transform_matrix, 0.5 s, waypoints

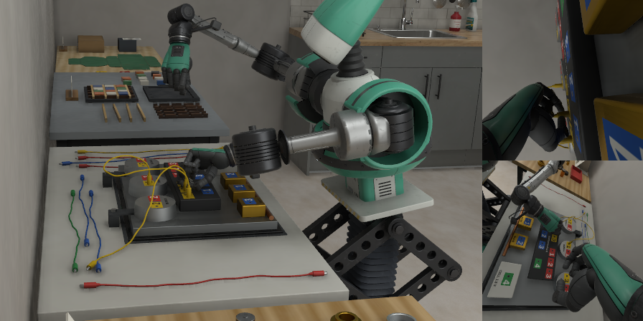R 403 -372 264, -13 -15 -98, 35 92 -19, 12, tips 17 28 106, 18 66 108, 6 44 74, -10 40 66, -21 39 60. L 450 -115 73, 69 44 -58, -63 76 -17, 0, tips 14 -36 106, 18 -56 108, 7 -45 63, -10 -43 56, -22 -41 51. Base. Camera 754 1622 680, -24 -93 -29, -97 24 4
right matrix: -0.926 0.353 -0.135 0.403 0.372 0.915 -0.154 -0.372 0.069 -0.193 -0.979 0.264; gripper: 0.012; thumb: 0.017 0.028 0.106; index: 0.018 0.066 0.108; middle: 0.006 0.044 0.074; ring: -0.010 0.040 0.066; little: -0.021 0.039 0.060
left matrix: -0.366 -0.625 0.689 0.450 -0.476 0.762 0.439 -0.115 -0.800 -0.167 -0.576 0.073; gripper: 0.000; thumb: 0.014 -0.036 0.106; index: 0.018 -0.056 0.108; middle: 0.007 -0.045 0.063; ring: -0.010 -0.043 0.056; little: -0.022 -0.041 0.051
base: 0.000 0.000 0.000

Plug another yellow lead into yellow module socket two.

right matrix: -0.926 0.353 -0.137 0.405 0.372 0.916 -0.153 -0.373 0.071 -0.193 -0.979 0.263; index: 0.017 0.066 0.108
left matrix: -0.364 -0.625 0.690 0.450 -0.477 0.762 0.439 -0.115 -0.800 -0.169 -0.575 0.074; gripper: 0.001; thumb: 0.016 -0.044 0.102; index: 0.020 -0.048 0.105
